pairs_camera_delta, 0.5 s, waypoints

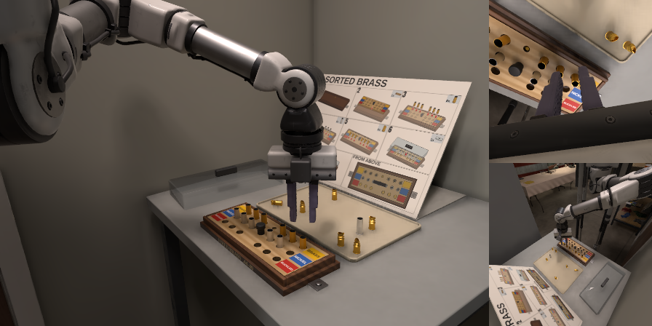R 103 90 651, 6 95 32, 98 1 -22, 22. Base. Camera 374, -6 -95 -32

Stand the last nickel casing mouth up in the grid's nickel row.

position x=+109 y=-16 z=+40 rotation rx=+0.0 ry=+0.1 rz=-0.1 | base forward=+0 left=+0 turn_left=+0.0
